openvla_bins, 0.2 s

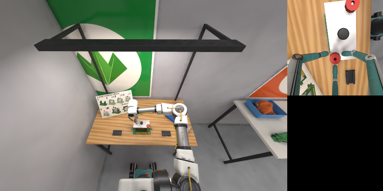R -91 268 1027, 0 65 76, -60 61 -52, 45, tips 0 -29 200, 24 14 199, -25 14 199. Base. Camera 1114, 0 -66 -76

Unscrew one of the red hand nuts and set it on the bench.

128 128 128 128 187 197 65 128 128 128 128 128 128 128 128 128 128 128 128
